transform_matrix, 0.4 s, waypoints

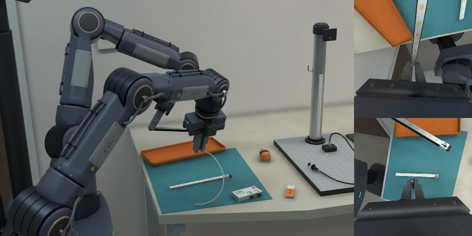R 425 249 130, -17 29 -94, 90 44 -3, 9. L 289 390 150, -50 8 -86, -16 -99 0, 11. Camera 359 -1314 830, 0 93 -36, 100 -2 -4
right matrix: -0.407 0.897 -0.172 0.425 0.850 0.441 0.289 0.249 0.335 -0.028 -0.942 0.130; gripper: 0.009
left matrix: 0.849 -0.165 -0.502 0.289 -0.143 -0.986 0.082 0.390 -0.509 0.002 -0.861 0.150; gripper: 0.011

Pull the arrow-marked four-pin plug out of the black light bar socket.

right matrix: -0.184 0.982 -0.047 0.408 0.959 0.190 0.211 0.307 0.216 -0.006 -0.976 0.075; gripper: 0.000
left matrix: 0.834 0.259 -0.488 0.299 0.225 -0.966 -0.128 0.444 -0.504 -0.002 -0.864 0.105; gripper: 0.000
